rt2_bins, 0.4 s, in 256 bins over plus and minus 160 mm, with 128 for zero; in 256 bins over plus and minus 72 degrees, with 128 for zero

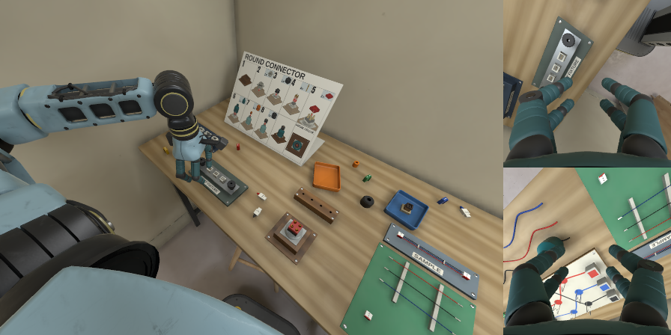R 279 -449 931, 1 1 -100, 75 66 1, 60, tips 19 -38 131, 19 38 131, -19 37 131, -19 -37 131. L 346 312 951, 0 0 -100, -96 -29 0, 40, tips 18 28 131, 19 -28 131, -19 -28 131, -19 28 131. Base. Camera 120 35 1355, 57 29 -77, 45 -89 0

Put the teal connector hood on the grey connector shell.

0 99 84 118 128 128 130 118 128 128 128 128 128 128 128 128 128 128 128 128 128 128 128 128 128 128 166 128 128 128 128 128 128 128 128 128 128 128 128 128 128 128
